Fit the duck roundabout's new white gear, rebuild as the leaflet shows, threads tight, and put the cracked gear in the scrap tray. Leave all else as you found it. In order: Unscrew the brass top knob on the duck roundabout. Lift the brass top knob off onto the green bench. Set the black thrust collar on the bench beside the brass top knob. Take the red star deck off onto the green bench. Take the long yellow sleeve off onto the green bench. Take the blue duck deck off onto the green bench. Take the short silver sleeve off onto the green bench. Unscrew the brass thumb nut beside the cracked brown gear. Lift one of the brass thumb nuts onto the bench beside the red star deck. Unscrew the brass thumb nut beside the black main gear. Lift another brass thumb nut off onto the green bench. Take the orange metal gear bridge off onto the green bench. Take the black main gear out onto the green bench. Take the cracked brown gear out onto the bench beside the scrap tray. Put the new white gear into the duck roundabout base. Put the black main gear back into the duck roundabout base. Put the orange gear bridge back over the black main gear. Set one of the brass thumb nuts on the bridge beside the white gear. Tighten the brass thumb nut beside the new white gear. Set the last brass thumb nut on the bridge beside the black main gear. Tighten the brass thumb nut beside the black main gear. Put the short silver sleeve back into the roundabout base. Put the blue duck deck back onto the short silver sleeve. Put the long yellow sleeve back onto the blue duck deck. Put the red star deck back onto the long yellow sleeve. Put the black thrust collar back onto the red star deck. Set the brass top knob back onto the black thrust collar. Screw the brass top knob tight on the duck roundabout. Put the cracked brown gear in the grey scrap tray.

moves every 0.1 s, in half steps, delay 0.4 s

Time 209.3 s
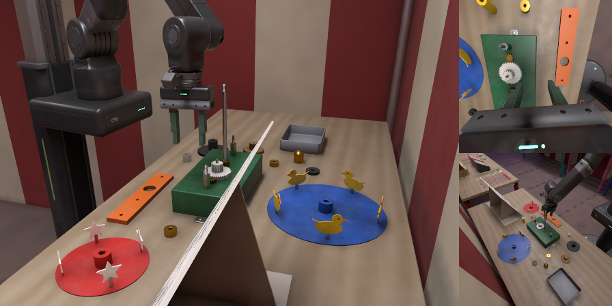C521 R476575458498599488402500520050e450441510

R510510587472504504500
R512512591469504505500
R515514594468506506500
R523518594468506506500
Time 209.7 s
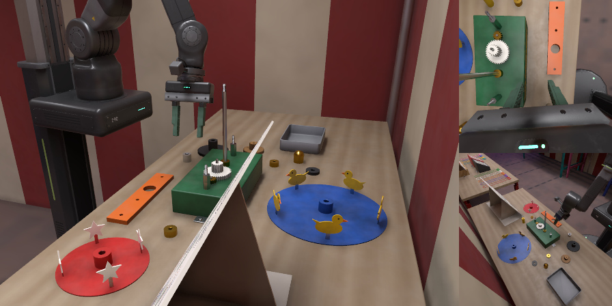C521 R477577477492594467402499520050e456439522

R529524591467508508500
R535530583467508508500
R540534574470508507500
R531534555478508506500
